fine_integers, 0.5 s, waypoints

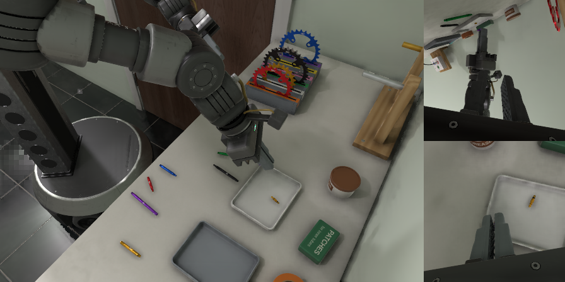R 656 -536 54, 50 -11 -86, -25 -97 -2, 4. L 568 -288 138, 41 -90 -17, 77 25 58, 20. Camera 527 -906 594, 3 63 -78, 100 -8 -3
65600,-53582,5360,29557,-3824,8149,369,56788,-28794,13753,13573,11096,-3716,2008

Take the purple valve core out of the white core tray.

61019,-42668,12402,27133,-14873,10270,12,56797,-28753,13794,13510,11163,-3751,2008
